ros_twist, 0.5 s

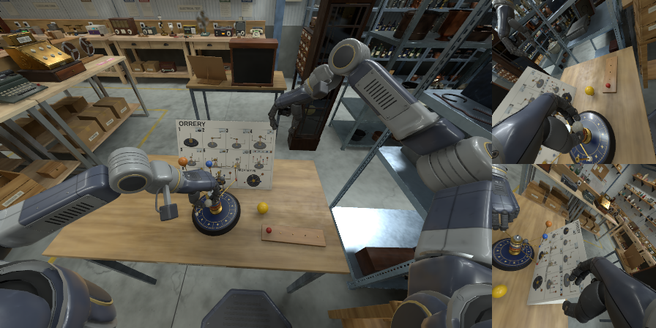R 582 -99 1173, 0 0 -100, 45 89 0, 38, tips 15 20 124, 24 73 125, 6 73 125, -10 40 66, -21 39 60. L 368 131 1044, 1 0 -100, -61 80 -1, 17, tips 16 -30 125, 23 -63 125, 6 -62 126, -10 -42 59, -21 -41 54. Base. Camera 114 4 1483, 69 3 -73, 4 -100 0

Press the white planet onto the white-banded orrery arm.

right_twist: {linear: {x: 0.000, y: 0.001, z: 0.000}, angular: {x: 0.00, y: 0.00, z: 0.00}}
right_gripper: {position: 0.038}
right_thumb: {thumb_x: 0.000, thumb_y: 0.000, thumb_z: 0.000}
right_index: {index_x: 0.000, index_y: 0.000, index_z: 0.000}
right_middle: {middle_x: 0.000, middle_y: 0.000, middle_z: 0.000}
right_ring: {ring_x: 0.000, ring_y: 0.000, ring_z: 0.000}
right_little: {little_x: 0.000, little_y: 0.000, little_z: 0.000}
left_twist: {linear: {x: 0.007, y: 0.100, z: 0.020}, angular: {x: 0.01, y: 0.01, z: 0.07}}
left_gripper: {position: 0.003}
left_thumb: {thumb_x: 0.000, thumb_y: 0.000, thumb_z: 0.000}
left_index: {index_x: 0.000, index_y: 0.000, index_z: 0.000}
left_middle: {middle_x: 0.000, middle_y: 0.000, middle_z: 0.000}
left_ring: {ring_x: 0.000, ring_y: 0.000, ring_z: 0.000}
left_little: {little_x: 0.000, little_y: 0.000, little_z: 0.000}
cmd_vel: {linear: {x: 0.000, y: 0.000}, angular: {z: 0.000}}
